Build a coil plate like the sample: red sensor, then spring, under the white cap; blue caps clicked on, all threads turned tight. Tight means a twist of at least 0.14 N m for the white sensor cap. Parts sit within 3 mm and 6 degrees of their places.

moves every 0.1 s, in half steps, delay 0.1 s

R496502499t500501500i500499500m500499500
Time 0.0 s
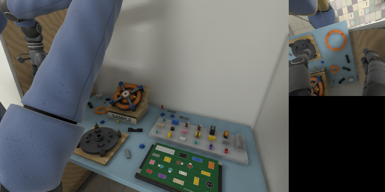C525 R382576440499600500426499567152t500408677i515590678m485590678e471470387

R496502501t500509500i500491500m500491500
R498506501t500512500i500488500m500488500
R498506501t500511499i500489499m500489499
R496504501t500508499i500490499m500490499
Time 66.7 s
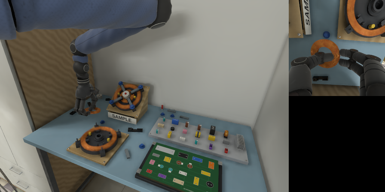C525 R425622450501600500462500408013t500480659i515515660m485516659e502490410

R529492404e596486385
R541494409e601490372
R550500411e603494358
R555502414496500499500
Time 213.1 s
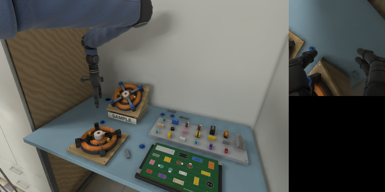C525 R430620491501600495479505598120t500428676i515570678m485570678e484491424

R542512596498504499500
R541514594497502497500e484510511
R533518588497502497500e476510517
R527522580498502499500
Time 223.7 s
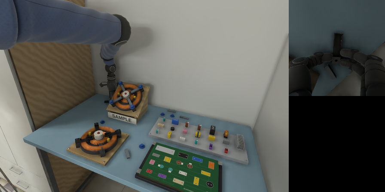C525 R447643525500600500482500598018t500478657i515518659m485518659e465510435

R498482501
R498480501
R498488501i500495498m500495498
hold
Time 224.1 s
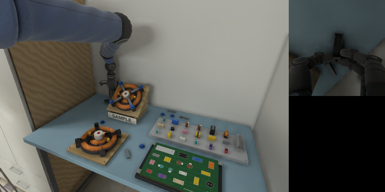C525 R447640525500600500482500598017t500479658i515518660m485518660e466508434

hold
R499494502500496500500
R498488501500490500500
R498488501500480500500e549470474
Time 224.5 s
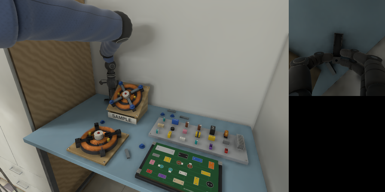C525 R447638525500600500479500598017t500479658i515517660m485518660e466507434

R496492499500470500500e546474479
R491494498500464500500e547474474
R491494498500462500500
R491494498500462500500
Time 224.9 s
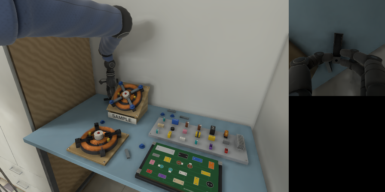C525 R446636525500600500458500591017t500479658i515517660m485518660e466503435

R489498497500462500500
R489496497500462500500
R489496497500462500500
R487496498500460500500
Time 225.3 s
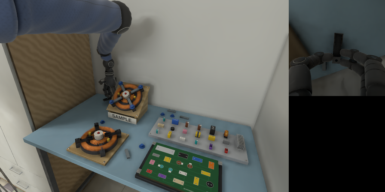C525 R444635524500600500434500575017t500479658i515517660m485518660e466498436

R484498496500460500500e541470482
R484496496500462500500e540468480
R482496497500462500500
R484498494500462500500e553490475
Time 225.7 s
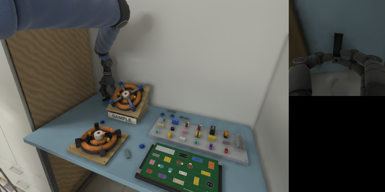C525 R441633523500600501415499552017t500479658i515517660m485518660e464494437

R484498494500462500500e556496472
R484498494500462500500
R481498493500462500500
R481496493500460500500
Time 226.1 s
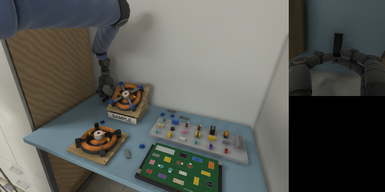C525 R438633522500600501403499525017t500479658i515517660m485518660e464492437

R481496493500460500500e556492472
R481498493498462501500e555496474
R481500491498462501500
R479498493500462500500
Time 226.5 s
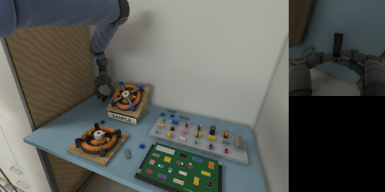C525 R434632520499600500400499496017t500479658i515517660m485518660e463491437

R479498491500462500500
R480496489500462500500e558488471
R480496489500462500500e562498468
R480500489500462500500e551486473
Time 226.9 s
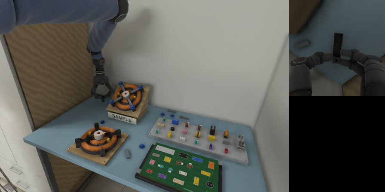C525 R429630518499600501406499467017t500479658i515517660m485518660e462488437

R478500490498462501500
R478494490498460501500
R477500486500460500500e553486473
R480498487500462500500e564494467
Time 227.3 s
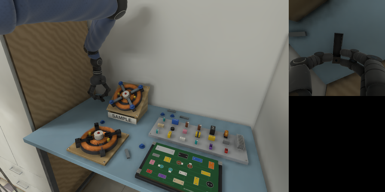C525 R425630515499600500419499441017t500479658i515517660m485518660e461485438

R482498487498462501500
R480498487498462501500
R477496486500462500500
R477498484500460500500e551476473
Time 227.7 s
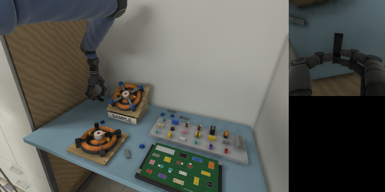C525 R421629512499600499439499420017t500479658i515517660m485518660e461484438

R481498483500460500500e564492467
R482498482498462501500e564490467
R482498482498462501500
R481496483500462500500
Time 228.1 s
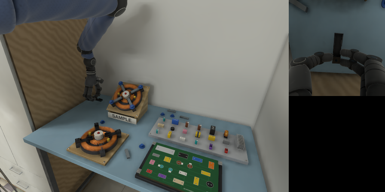C525 R417628508499600499466499406017t500479658i515517660m485518660e461483437

R480500481500464500500
R488500489498478501500
hold
R501502502500500500500
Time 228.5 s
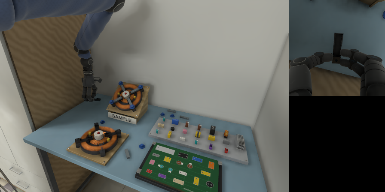C525 R414628504499600499486498401017t500479658i515517660m485518660e460479438

hold
hold
R493500491500484500500
R486498481500466500500e565494467
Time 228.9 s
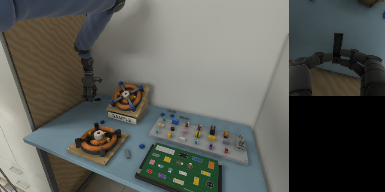C525 R414628504499600499487499401017t500479658i515517660m485518660e460479438

R485496477500460500500e565494467
R487498477500462500500
R487498477498462501500
R489498474498462501500
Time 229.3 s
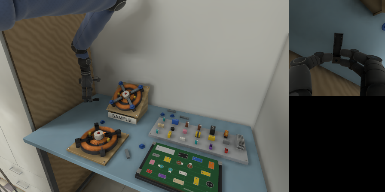C525 R411626499499600499516499401017t500479658i515517660m485518660e461478437

R490498472500460500500
R492498471500460500500
R494498471498462501500t500504499i500495497
R497498468498462499500e559478467
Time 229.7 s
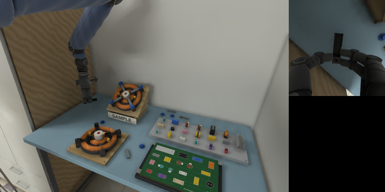C525 R410626493499600499544499410017t500479658i515517660m485518660e460473437

R498498465499462498500e574490460
R500498465500462500500e575482458
R504498463498462501500e564472461
R506496463498460501500e565468459
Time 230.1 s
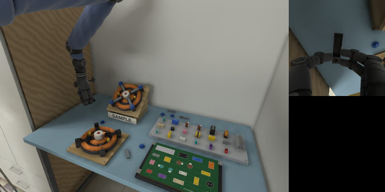C525 R410625485500600498568499427017t500478658i515517659m485518660e463471435

R509496458498460501500e584488451
R512498455498462501500e591494447
R518500453500462500500e585484447
R519498451500462500500e591488441
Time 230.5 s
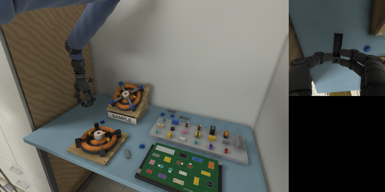C525 R412624476501600498587498450017t500478658i515517659m485518660e469468432

R524496445498462499500e604498433
R529498440498462499500e597492433
R536496436500462500500e598486427
R539496431498462501500e622506409
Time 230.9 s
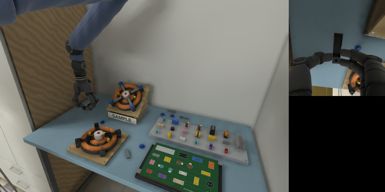C525 R419623463502600498597498477017t500478658i515517659m485518660e477467426

R547496422498460501500e640534392
R553498416498462501500e636522385
R558498413499464498500
R557498409499468498500
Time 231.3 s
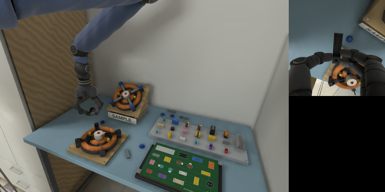C525 R430622446502600499600498506017t500478658i515517659m485518660e495471414

R555498408498472499500
R557498407498476501500e607486366
R556500405498480501500e604488360
R553500402498482501500
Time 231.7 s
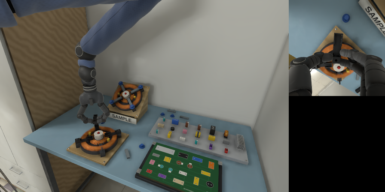C525 R443621425502600500597498526017t500478658i515517659m485518660e508467399

R547502401498484499500
R543504401498488499500
R533508403498492499500e589510344
R525512412498494499500
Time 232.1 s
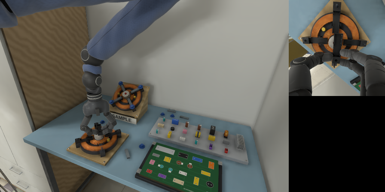C525 R454622404502600500593498536017t500478658i515517659m485518660e520466382

R514516440499496498500e574540356
R504520470e574560358
R499522490e563560376
R499518498e550548390
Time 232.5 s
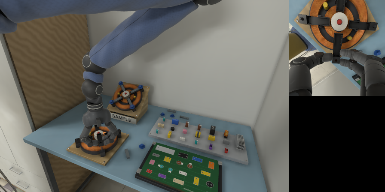C525 R457625392502600500592498538017t500478658i515517659m485518660e528473369

R497510503
hold
hold
hold
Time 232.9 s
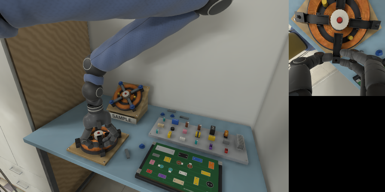C525 R457627392503600500592497538017t500478658i515517659m485518660e530478368

hold
hold
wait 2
R497502503501498502500e546522385
R497504503e550536376
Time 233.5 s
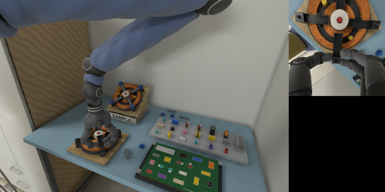C525 R457627392503600500592497539017t500478658i515517659m485518660e530478368

R499506502502500499500e547536381
R496508501e542536390
R495506504e541532389
R494508502e538532393
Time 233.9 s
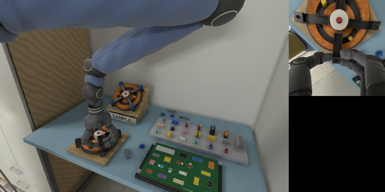C525 R457628392503600501592497539017t500478658i515517659m485518660e532484363

R496508501e537526396
R496512501e537528396
R496514501e536528394
R496514501e535526397
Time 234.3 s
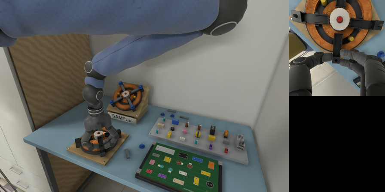C525 R457630392503600501592497539017t500478658i515517659m485518660e533489361

R496512501
R496512501e534520399
R494510502e535524397
R496510501e533524395
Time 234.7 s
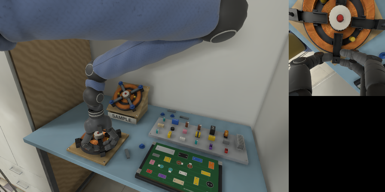C525 R457633392503600501592497539017t500478659i515517659m485518660e534493360

R496508501e532512401
Re532502406
hold
hold
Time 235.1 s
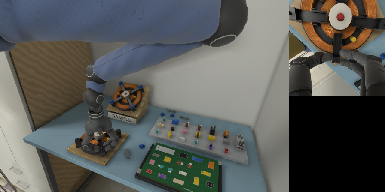C525 R457634392503600501592497539017t500478659i515517659m485518660e534495359

Rt500502499i500498499m500497498
Rt500501500i500499500m500499500
Rt500499500i500501500m500501500
Rt500497500i500503500m500503500
Rt500496500i500504500m500504500
Rt500496500i500504500m500504500
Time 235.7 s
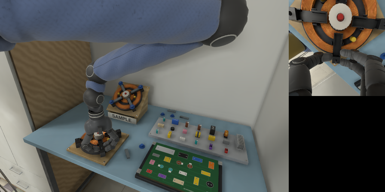C525 R457634392503600501592497539020t500476659i515518659m485519660e534495359

Rt500498500i500504500m500504500
hold
Rt500501500i500502501
Ri500502501
R494496502
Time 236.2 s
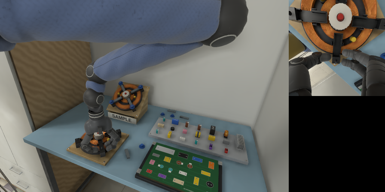C525 R457634392503600501592497539028t500473659i515523660m485524660e534495359

R494490502e536512392
R494482502e536518384
R498476501e535512382
R497476503
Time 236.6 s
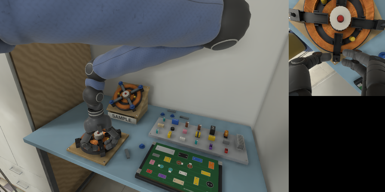C525 R457631392503600501592497539028t500474659i515524660m485524660e535496357

R494482502
R494490502
R494496502
hold
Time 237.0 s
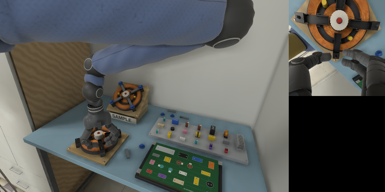C525 R457627392503600501592497539028t500474659i515524660m485524660e535495356

hold
R499492502
R505484503498502501500t500502499i500498499m500498499
R526486505499504502500t500501500i500499500m500500501
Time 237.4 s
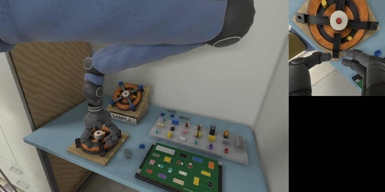C525 R457626392503600501592497539028t500474659i515524660m485524660e535494356

R550494507499506502500t500502499i500498499m500499499
R574508510499508502500t500504499i500498499m500498499
R582522512499510502500t500500501i500500501m500499500
R578532511501510502500t500499501i500500501e526510351
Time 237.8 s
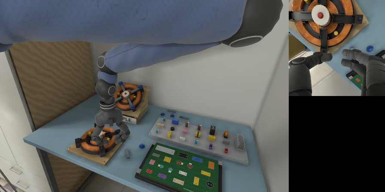C525 R470626394501600500594499534023t500477658i515522659m485523659e539492343

R563534509500508500500
R540532507500506500500
R521528507
R505522503
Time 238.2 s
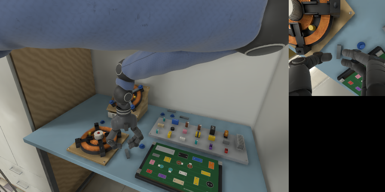C525 R483633395500600500596500529025t500475659i515523660m485523660e541494333

R498512501
R494506502
hold
hold
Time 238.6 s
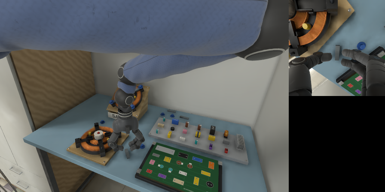C525 R484635395500600500596500529025t500475659i515523660m485523660e541496332

hold
hold
hold
R492500502
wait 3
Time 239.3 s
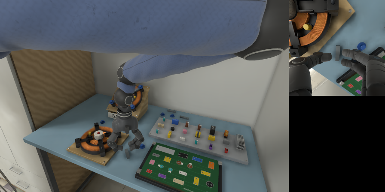C525 R483635396500600500596500529025t500475659i515523660m485523660e541496332

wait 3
R499508498
R505516496
R503524497
R498528501
R496522501
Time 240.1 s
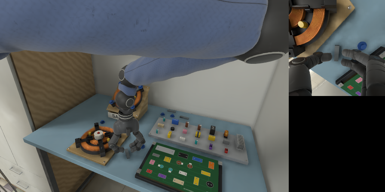C525 R485638395500600500596500529025t500475659i515523660m485523660e541497331

R494514502
hold
hold
hold
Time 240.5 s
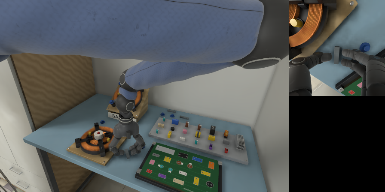C525 R485642395500600500596500529025t500475659i515523660m485523660e541500332

Rt500505500i500495500m500495500
hold
Rt500505500i500495500m500495500
Rt500503500i500495500m500495500
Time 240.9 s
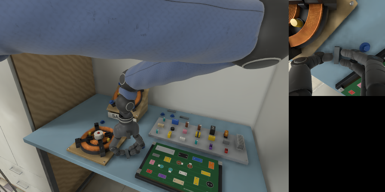C525 R485641395500600500596500529017t500480659i515519660m485519660e541500332

Rt500503500i500495500m500495500
Rt500503500i500495500m500495500
Rt500504500i500495500m500495500
Rt500504500i500495500m500495500
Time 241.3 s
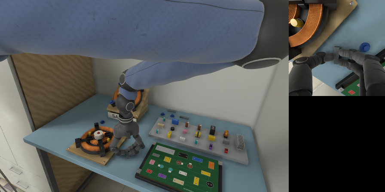C525 R485641395500600500596500529008t500483659i515513660m485514660e541500332

Rt500500499i500499499m500499499
Rt500502497i500498498m500498498
Rt500503497i500498498
R496502501t500505498i500497499m500497499
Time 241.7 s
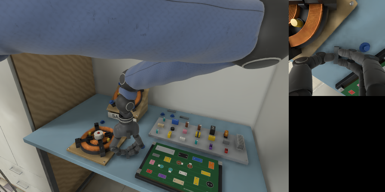C525 R485641395500600500596500529007t500483659i515512660m485513660e541499332

R496498501t500505498i500496499
R496492501t500506497i500496498m500496498
R494484502i500495498m500495498
R494480502
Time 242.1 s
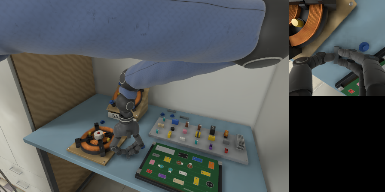C525 R485640395500600500596500529007t500483659i515513661m485513660e541499331

R494482502
hold
hold
hold
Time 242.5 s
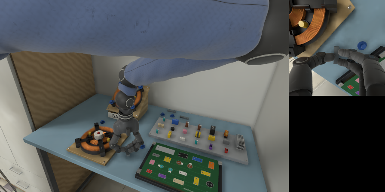C525 R485637395500600500596500529007t500483659i515513661m485513661e541497330

R493490504
R486476510
R464466527498498501500e507484467
R441462542498496501500e501484498
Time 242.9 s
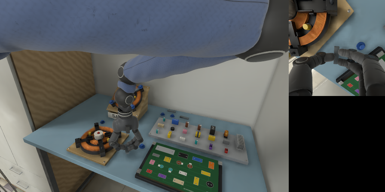C525 R483634396500600500596500529007t500483659i515513661m485513661e541496331

R427462556
R421466560498496501500
R420468564500494500500e492488529
R417474561
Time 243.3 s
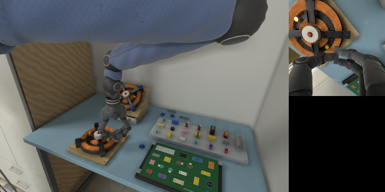C525 R468626408500600500595500532007t500483659i515513661m485513661e537492350

R416478563500496500500
R416482563498496501500
R423494559498496501500
R434506552500496500500e494510510
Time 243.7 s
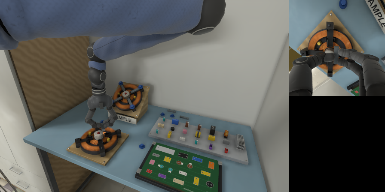C525 R451621421500600499594500535007t500483659i515513661m485513661e527490374

R455520532
R477528515
R492526502
R498518501
